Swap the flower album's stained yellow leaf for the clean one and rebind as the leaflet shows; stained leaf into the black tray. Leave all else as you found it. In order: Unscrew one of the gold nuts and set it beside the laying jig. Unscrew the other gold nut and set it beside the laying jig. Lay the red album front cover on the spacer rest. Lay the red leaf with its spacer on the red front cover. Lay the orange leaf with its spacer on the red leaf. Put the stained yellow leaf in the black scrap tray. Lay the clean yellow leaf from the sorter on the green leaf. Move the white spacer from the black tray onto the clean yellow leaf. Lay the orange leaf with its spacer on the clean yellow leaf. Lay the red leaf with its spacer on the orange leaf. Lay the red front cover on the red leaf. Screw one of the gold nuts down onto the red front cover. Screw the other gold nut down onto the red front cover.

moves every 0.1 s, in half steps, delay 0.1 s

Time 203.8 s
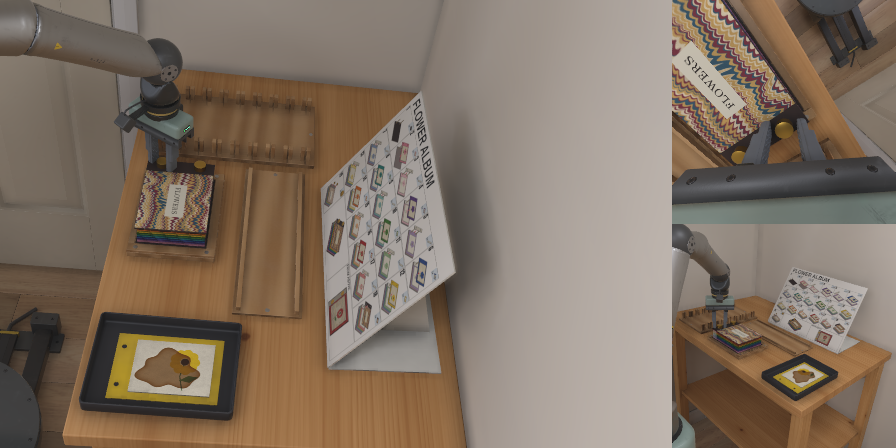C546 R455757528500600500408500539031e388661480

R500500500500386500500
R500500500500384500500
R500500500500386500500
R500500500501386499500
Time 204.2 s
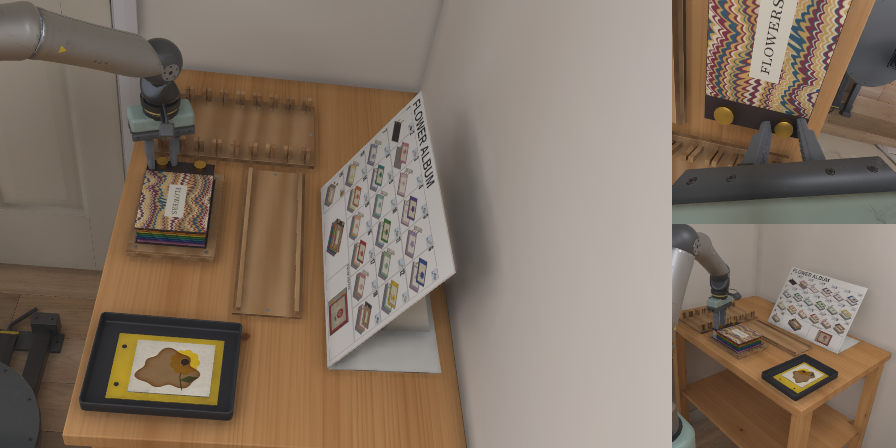C546 R455757528500600500416499445031e391661476

R500500500501386499500
R501500499500386500500
R500500500500384500500
R500500500500386500500
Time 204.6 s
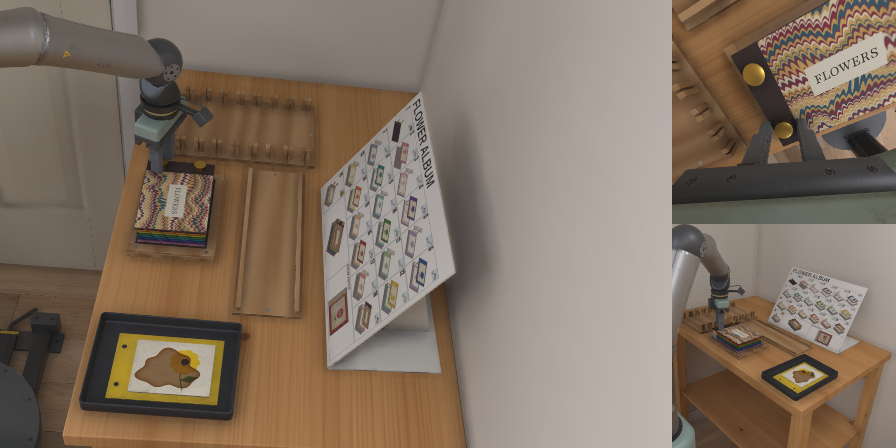C546 R455757528500600500478500403031e393662473

R500500500500394500500
R500500500500420500500
R500500500500446500500
R499500501500456500500
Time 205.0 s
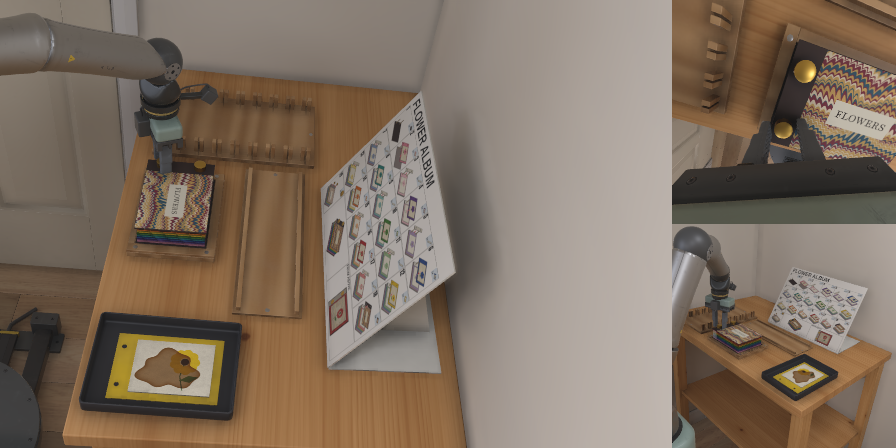C546 R455757528500600500545500411031e395663470

R500502500500456500500e514506483
R500502500500460500500e534516458
R501500499500476500500
Re511506483
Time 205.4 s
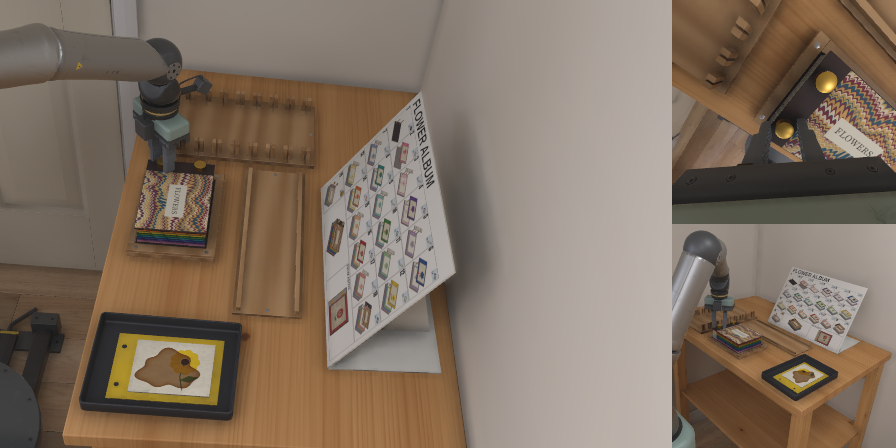C546 R455758528500600500570500429031e400665465

hold
hold
R499500501500500500469
hold
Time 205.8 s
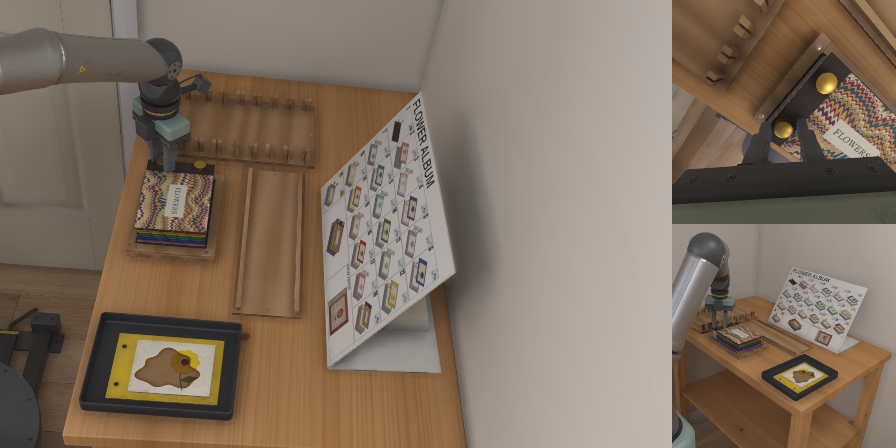C546 R455757528500600500571500430031e401665463

hold
hold
R500500500500508500500
R500500500500550500500
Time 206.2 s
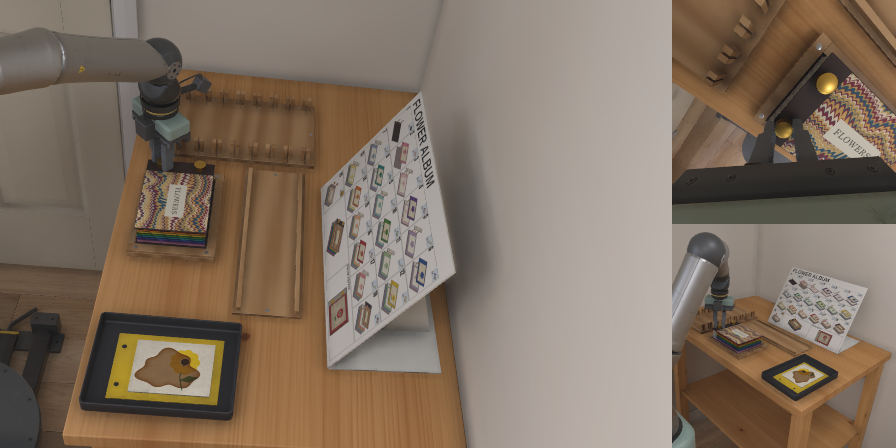C546 R455757528500600500570500428021e401665463

R500500500500594500500
R500500500500614500500
R500500500500618500500
R500500500500618500500
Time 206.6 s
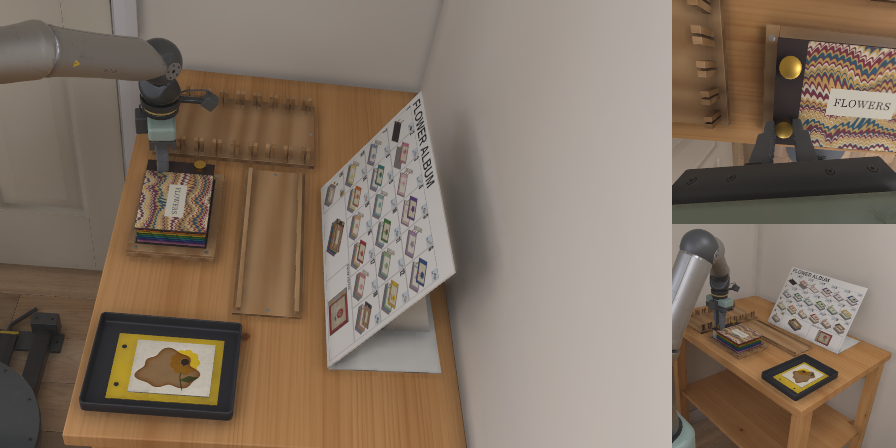C546 R455757528500600500509500400021e398664467

R500500500500612500500
R500500500500494500500
R500500500500448500500
hold
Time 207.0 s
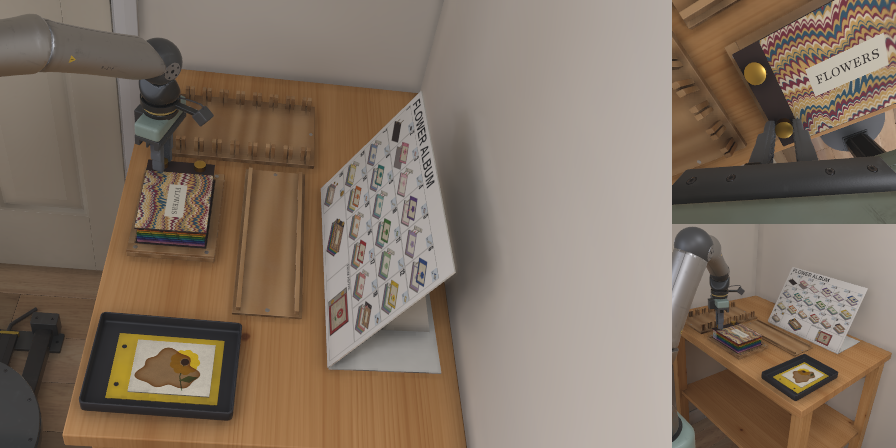C546 R455757528500600500476500403021e396663469

hold
hold
R500500500500550500500
R500500500500600500500
R500500500500616500500
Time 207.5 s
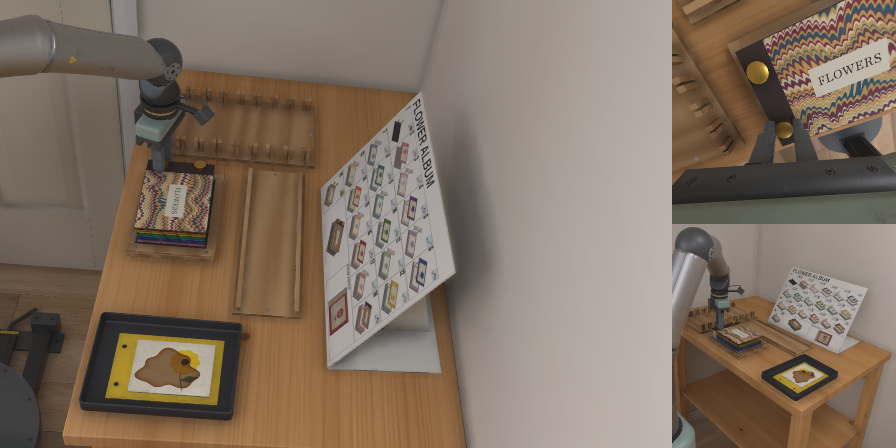C546 R455757528500600500453500412021e395662471

R500500500500618500500
R500500500500618500500
R500500500500618500500
R500500500500618500500
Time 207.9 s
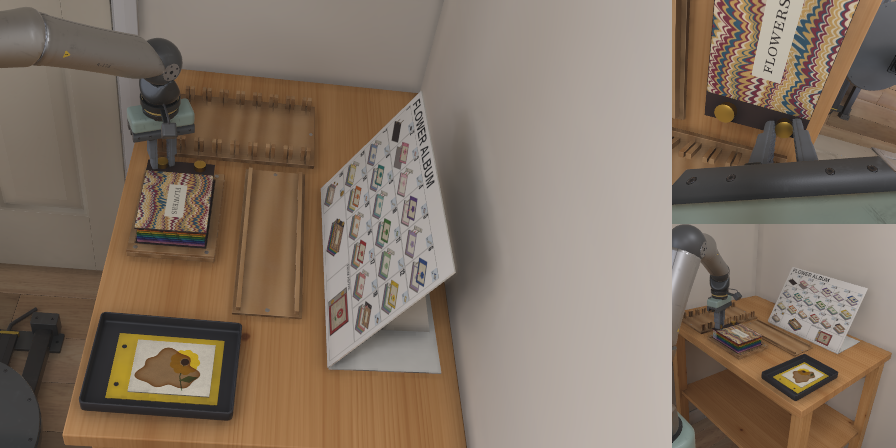C546 R455757528500600500404500471021e392662474

R500500500500618500500
R500500500500618500500
R500500500501618501500
R500500500501618501500
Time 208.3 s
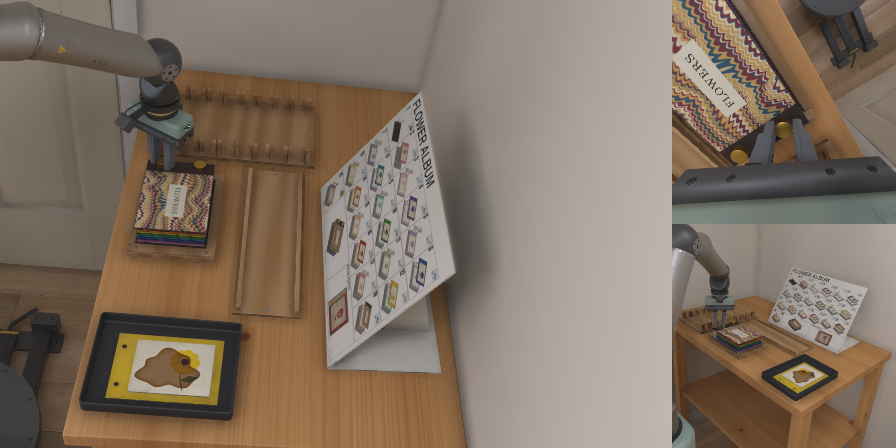C546 R455758528500600500418500557021e390661477

R500500500499618501500
R500500500499618501500
R500500500500618500500
R500500500500618500500
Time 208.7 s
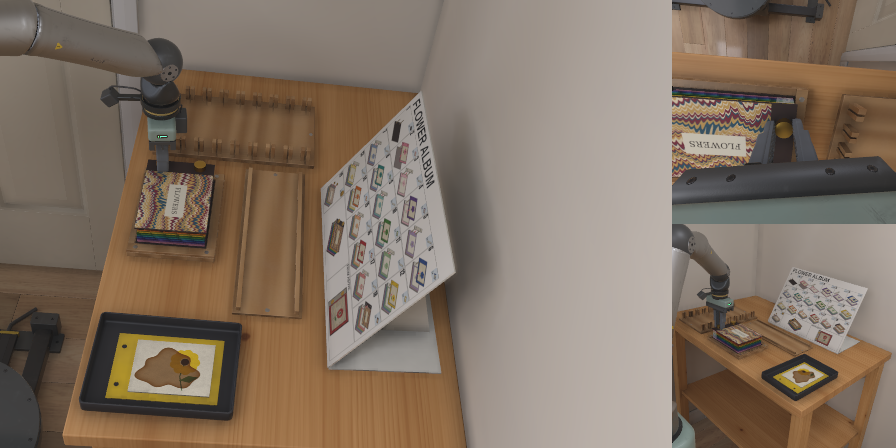C546 R455758528500600500493500600021e388661480

R500500500500618500500
R500500500500616500500
R500500500500614500500
R500500500500596500500
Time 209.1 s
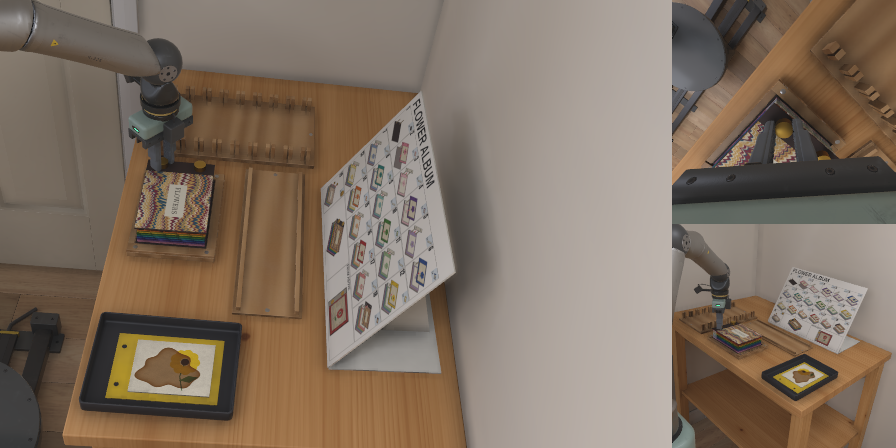C546 R455758528500600500573500568021e386661483

R500500500500576500500
R500500500500566500500
R500500500500564500500
R500500500500566500500
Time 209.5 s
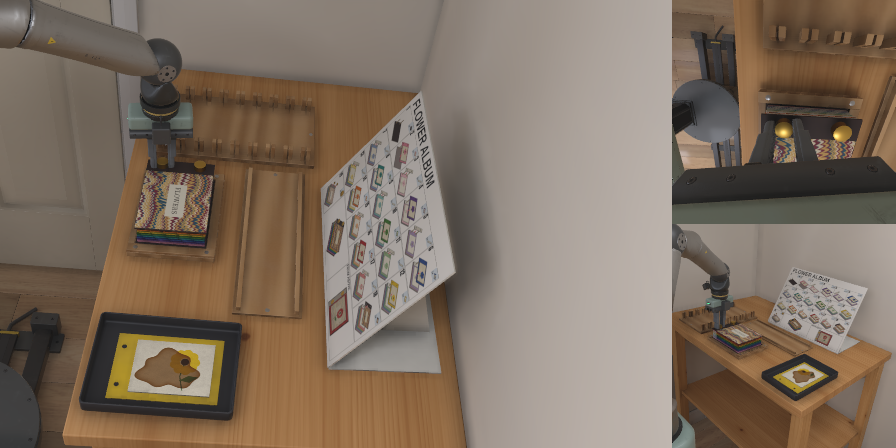C546 R455758528500600500599500512021e384661485

R500500500500562500500
R500500500500548500500
R500500500500532500500
R500500500500524500500
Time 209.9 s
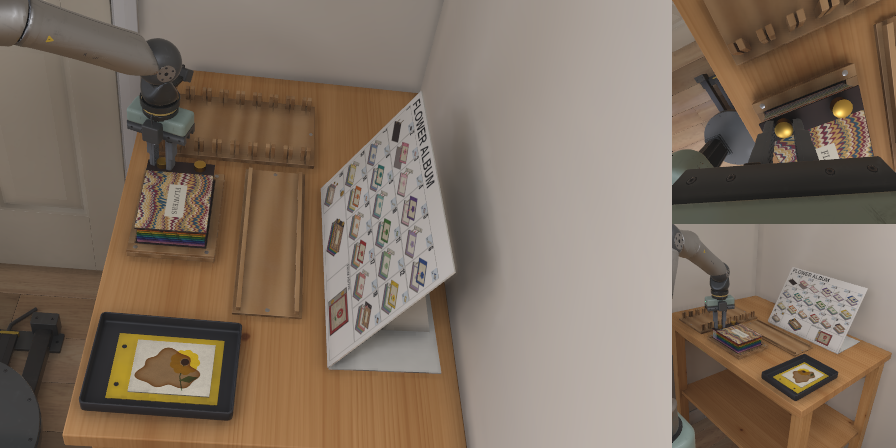C546 R455758528500600500594500466022e383661487

R500500500500522500500
R500500500500522500500
R500500500500524500500
R500500500500540500500
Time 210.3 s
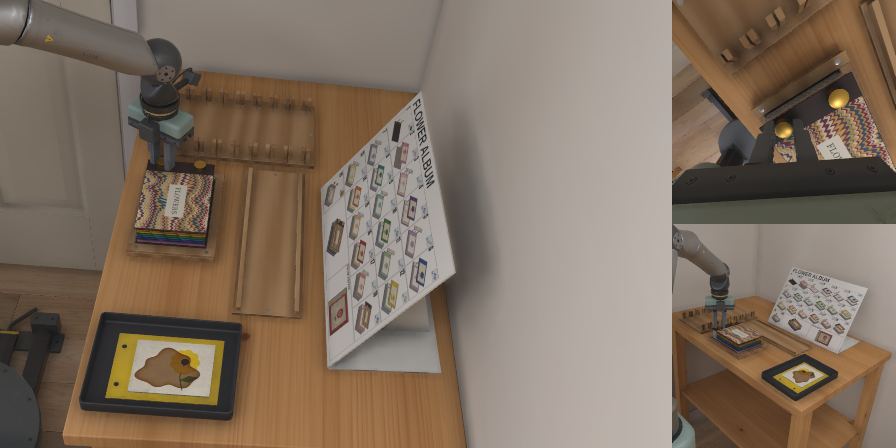C546 R455758528500600500587500451021e383661488

R500500500500554500500
R500500500500552500500
R500500500500542500500
R500502500499536501500e490504521
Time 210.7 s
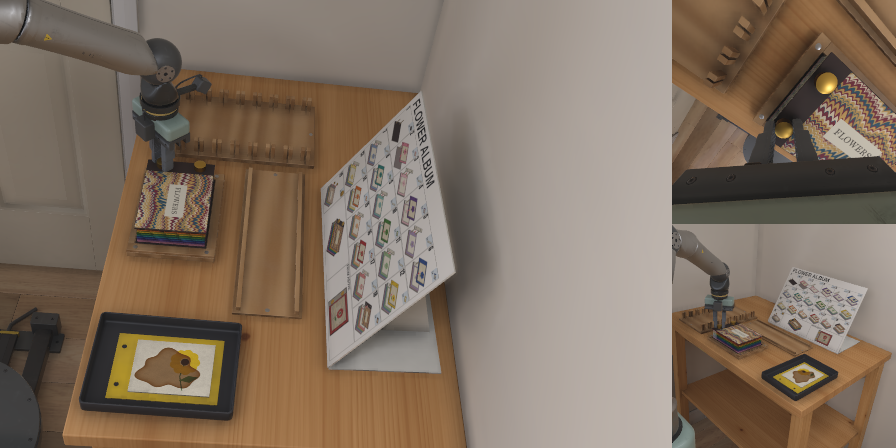C546 R455758528500600500565500424021e382661489

R500502500499530501500e480508539
R500500500500518500500
hold
hold
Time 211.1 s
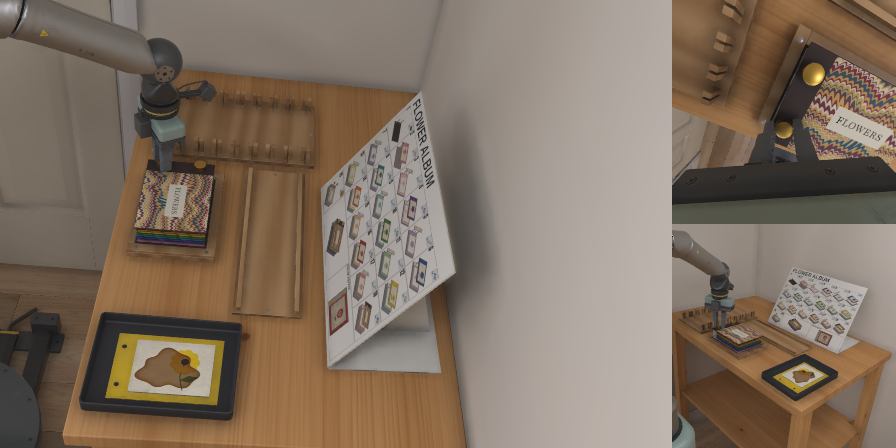C546 R455758528500600500551500414021e379662494

R500500500500500500510
hold
hold
hold
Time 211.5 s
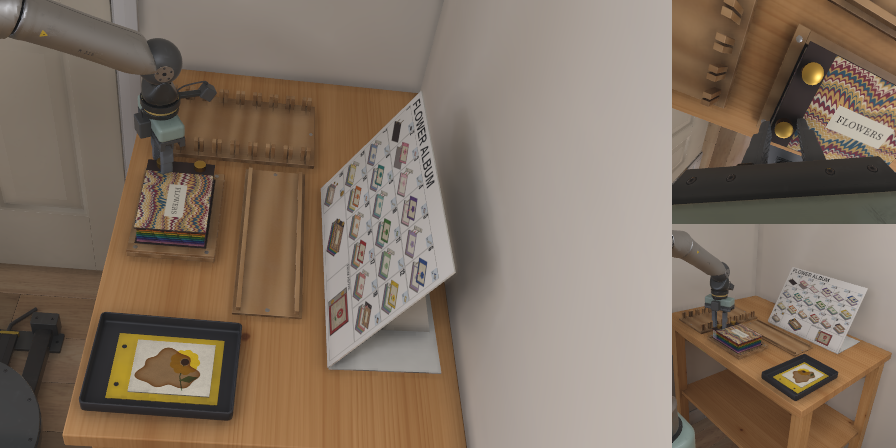C546 R455758528500600500550500414031e379662494

R500500500500486500500
R500500500500448500500
R500500500500412500500
R500500500501396499500
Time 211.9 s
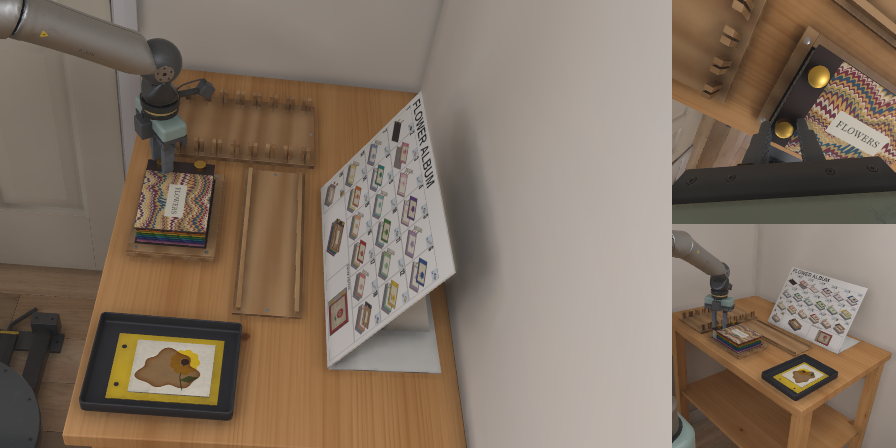C546 R455758528500600500571500430031e380662492

R500500500501396499500
R500500500500396500500
R500500500500394500500
R500500500500394500500
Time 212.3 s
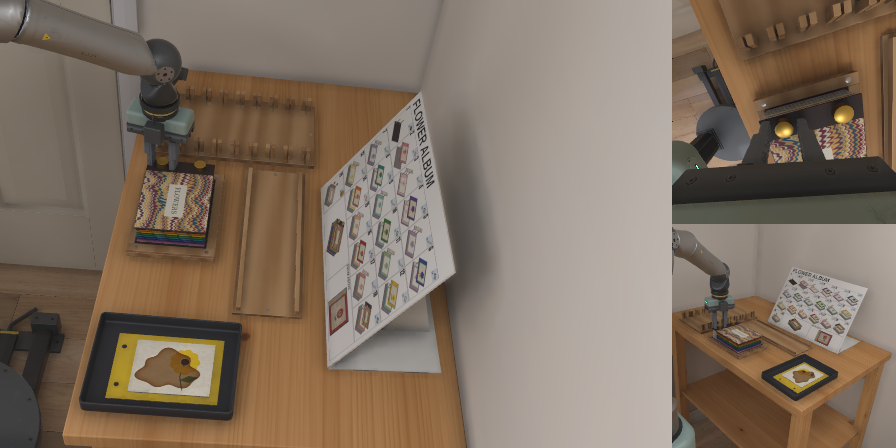C546 R455758528500600500600500502031e382661488

R500500500500396500500
R500500500500396500500
R500500500500396500500
R500500500500396500500
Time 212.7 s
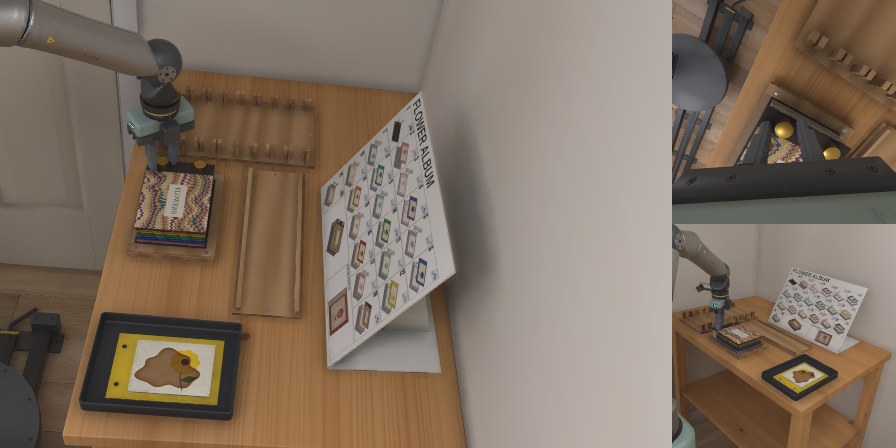C546 R455758528500600501575500566031e384661486

R500500500500408500500
R500500500500448500500
R500500500500484500500
hold
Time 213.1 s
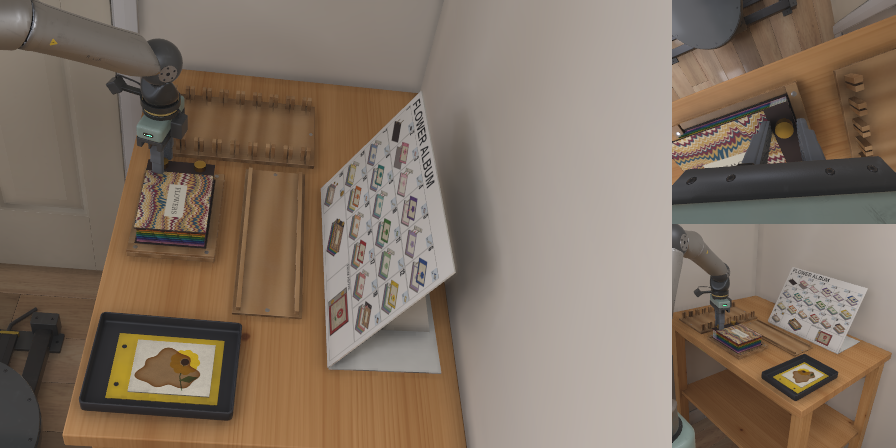C546 R455758528500600500522500597031e385661484

hold
R500500500500500500469
hold
hold
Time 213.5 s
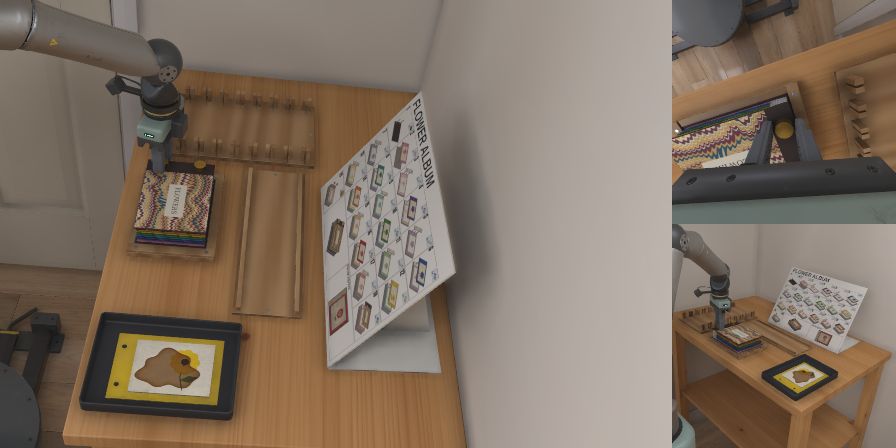C546 R455758528500600500521500598021e385661484

hold
R500500500500510500500
R500500500500536500500
R500500500500560500500
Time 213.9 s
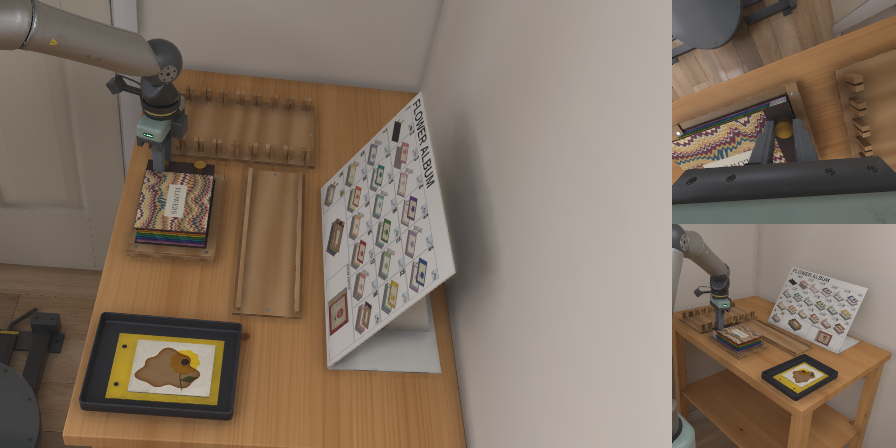C546 R455758528500600500532500595022e385661484

R500500500500570500500
R500500500500564500500e491500514
R500500500500482500500
hold
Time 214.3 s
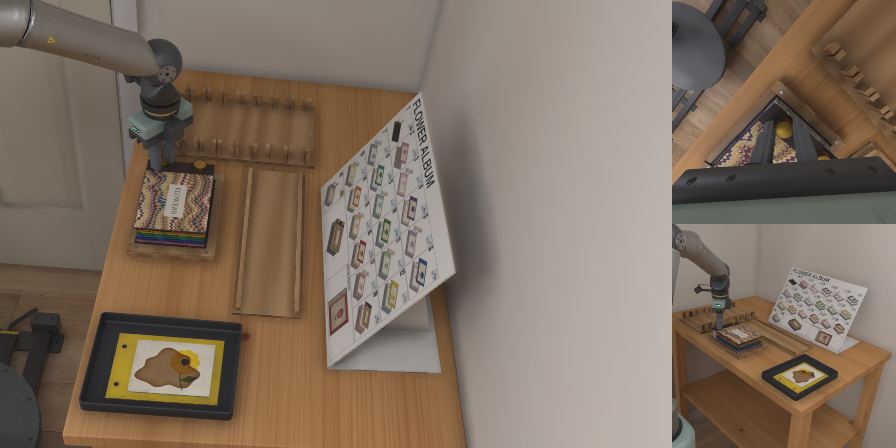C546 R455758528500600500563500577021e384661486

hold
hold
hold
R500500500500530500500
R500500500500556500500
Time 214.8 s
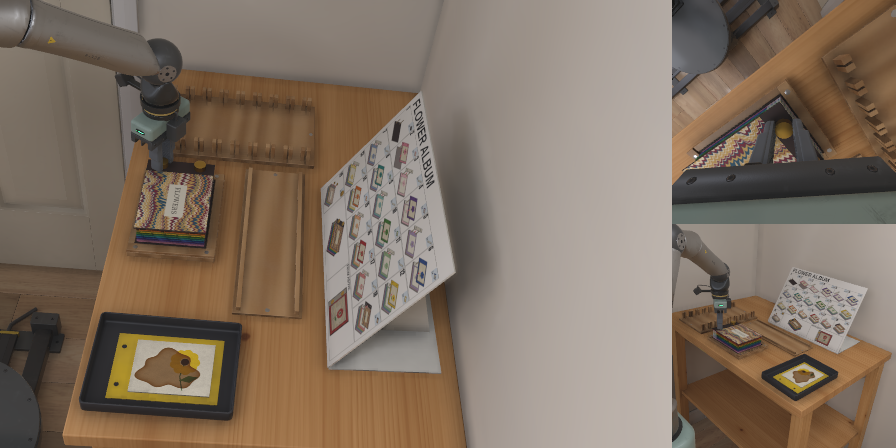C546 R455758528500600500550500587021e384661486

R500500500500542500500
hold
hold
R500500500500502500539
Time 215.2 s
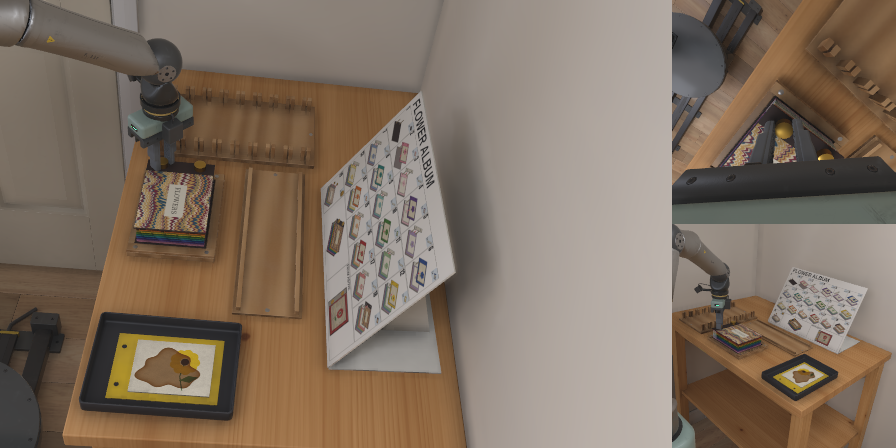C546 R455758528500600500571500571021e384661487

hold
hold
hold
R500496500
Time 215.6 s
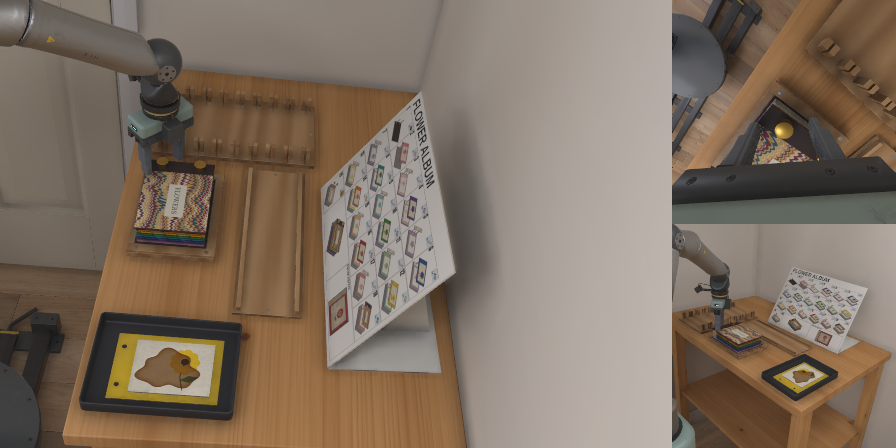C546 R455758528500600500571500570060e384661487

R500474500
R499446499
R493422499
R482412498
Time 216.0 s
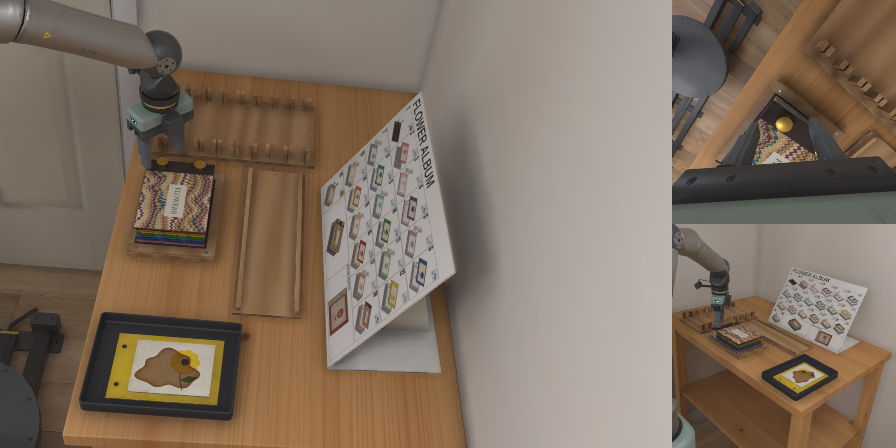C546 R454752528500600500571500570060e382660485

R463408500
R449412500
R452428500
R463450500
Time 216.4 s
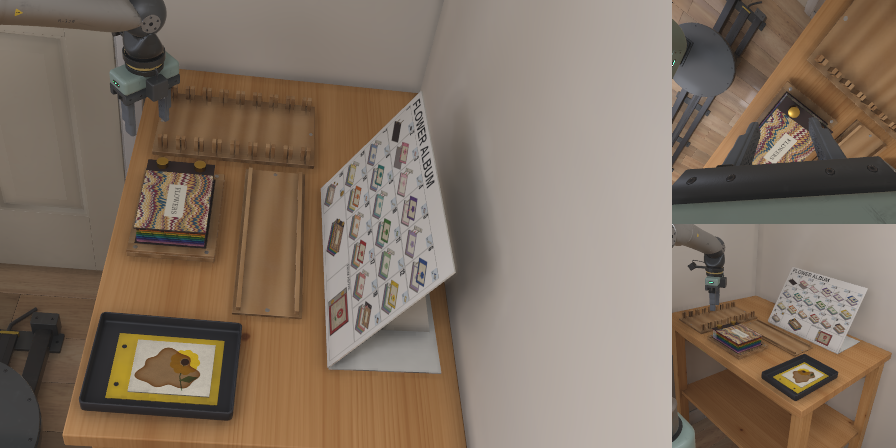C546 R446730528500600501571499570060e371655477

R480476500
R493492501
hold
hold
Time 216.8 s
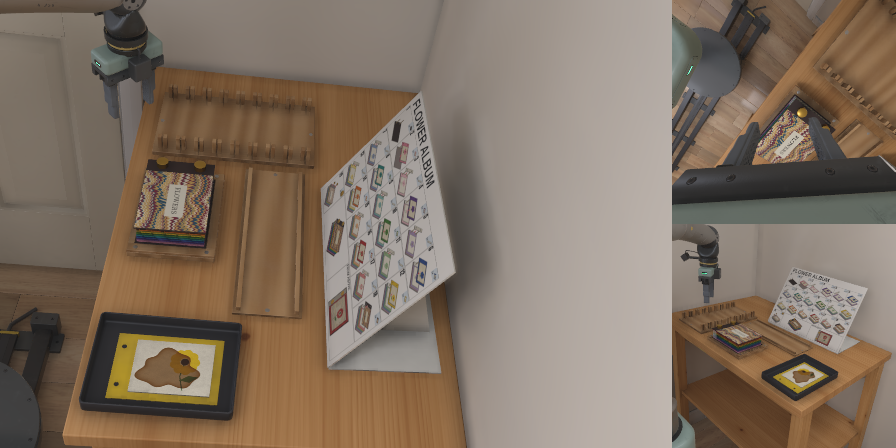C546 R442725528500600500571500570060e369654475

hold
hold
hold
hold
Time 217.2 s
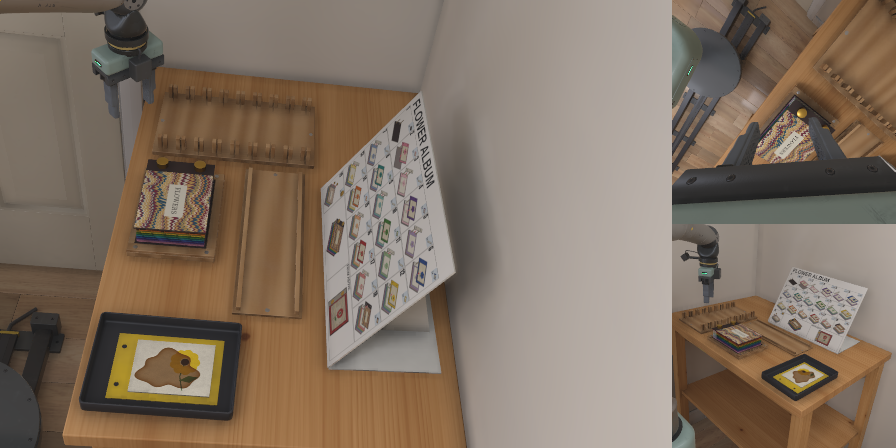C546 R442725528500600500571500570060e369654475

hold
hold
hold
hold
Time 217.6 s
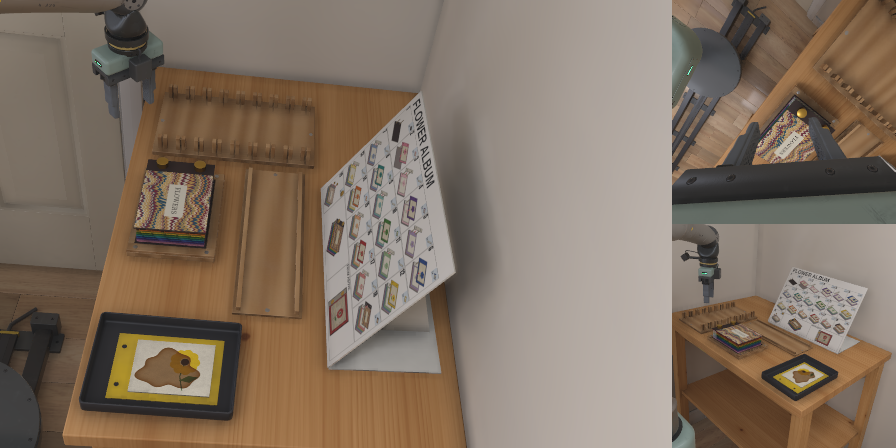C546 R442725528500600500571500570060e369654475

done
